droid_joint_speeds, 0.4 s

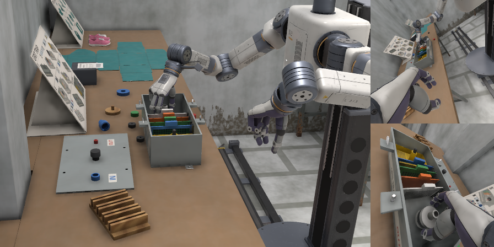R joints 38 33 -36 106 52 -77 -1, 555 -129 62, 0 -1 -100, 72 69 -1, 67, tips 15 6 124, 24 88 126, 7 88 126, -10 40 66, -22 39 59. L joints 90 97 -80 96 127 -89 -72, 380 481 219, 1 0 -100, -26 96 0, 35, tips 15 -22 125, 24 -71 125, 6 -72 126, -10 -40 66, -21 -39 59. Torso joints 655. Base. Camera 792 1525 752, -17 -90 -40, -98 18 3

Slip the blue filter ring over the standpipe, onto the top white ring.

[0.21, -0.01, 0.07, 0.08, 0.12, -0.26, 0.09, 0.27, 0.000, -0.005, 0.000, 0.002, 0.004, 0.000, 0.000, 0.005, 0.000, 0.000, 0.000, 0.000, 0.000, 0.000, 0.000, 0.00, 0.00, 0.00, 0.00, 0.00, 0.00, 0.00, 0.64, 0.000, 0.000, 0.000, 0.000, 0.000, 0.000, 0.000, 0.000, 0.000, 0.000, 0.000, 0.000, 0.000, 0.000, 0.000, -0.001, 0.000, 0.000, 0.000]
